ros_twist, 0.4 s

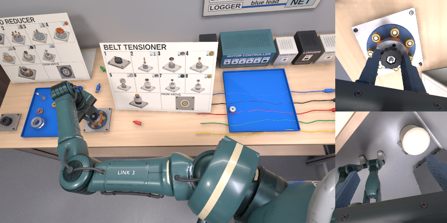R 388 -354 256, 0 0 -100, 0 -100 0, 110. L 39 746 57, 0 -1 -100, 100 3 0, 34. Base. Camera -14 255 790, 28 28 -92, 52 -85 -10

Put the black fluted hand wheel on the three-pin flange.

right_twist: {linear: {x: 0.000, y: 0.000, z: 0.000}, angular: {x: 0.00, y: 0.00, z: 0.00}}
right_gripper: {position: 0.110}
left_twist: {linear: {x: 0.000, y: 0.000, z: -0.004}, angular: {x: 0.00, y: 0.00, z: 0.00}}
left_gripper: {position: 0.049}
cmd_vel: {linear: {x: 0.000, y: 0.000}, angular: {z: 0.000}}
